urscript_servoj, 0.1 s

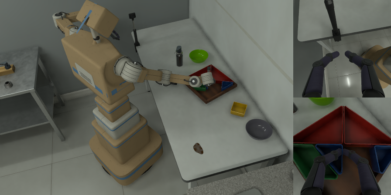R joints 51 -4 71 81 -23 -101 20, 524 -432 46, 56 35 -75, 53 -85 0, 0, tips 0 -7 145, 0 6 145. L joints 72 89 -76 116 -47 5 169, 405 396 119, 48 -38 -79, -62 -79 0, 14, tips 0 15 147, 0 -15 147. Torso joints 423. Base. Camera -535 -1168 1290, 40 56 -73, 73 -67 -11
servoj([0.8868, -0.0676, 1.2402, 1.4173, -0.4032, -1.7704, 0.3456]) # right
rq_move(255) # right
set_thumb([0.000, -0.007, 0.145]) # right
set_index([0.000, 0.006, 0.145]) # right
servoj([1.2618, 1.5528, -1.3189, 2.0214, -0.8280, 0.0847, 2.9511]) # left
rq_move(228) # left
set_thumb([0.000, 0.015, 0.147]) # left
set_index([0.000, -0.015, 0.147]) # left
set_torso([0.423])
set_base([0.000, 0.000, 0.0000])

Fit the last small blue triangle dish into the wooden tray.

servoj([0.8780, -0.0661, 1.2419, 1.4041, -0.4029, -1.7522, 0.3418]) # right
set_thumb([0.000, 0.018, 0.130]) # right
set_index([0.000, -0.028, 0.122]) # right
set_thumb([0.000, 0.016, 0.147]) # left
